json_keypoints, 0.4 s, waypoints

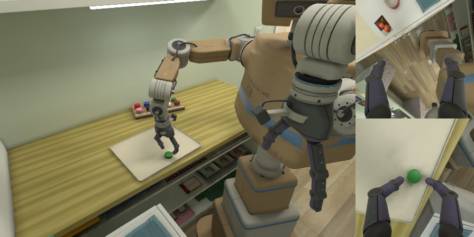R 396 -149 48, -10 -10 -99, -70 71 0, 47, tips 0 -32 146, 0 32 147. L 225 343 369, 0 0 -100, 0 -100 0, 126, tips 0 75 146, 0 -74 147. Base. Camera 465 595 661, -13 -84 -52, -98 17 -3
{"right": {"points": [408.7, -137.4, 166.3, 419.9, -173.5, 47.5, 372.6, -125.4, 47.6], "thumb": [0.0, -32.2, 145.8], "index": [0.0, 31.8, 146.8]}, "left": {"points": [224.7, 343.1, 489.4, 224.6, 269.9, 369.5, 224.5, 416.0, 369.3], "thumb": [0.0, 74.6, 146.0], "index": [0.0, -74.1, 146.5]}, "base": [0.0, 0.0, 0.000]}

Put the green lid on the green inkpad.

{"right": {"points": [408.3, -140.0, 166.4, 420.5, -175.4, 47.5, 373.0, -127.3, 47.4], "thumb": [0.0, -32.3, 145.8], "index": [0.0, 32.2, 146.8]}, "left": {"points": [224.7, 342.6, 489.4, 224.7, 269.5, 369.5, 224.5, 415.6, 369.4]}, "base": [0.2, 0.0, 0.001]}
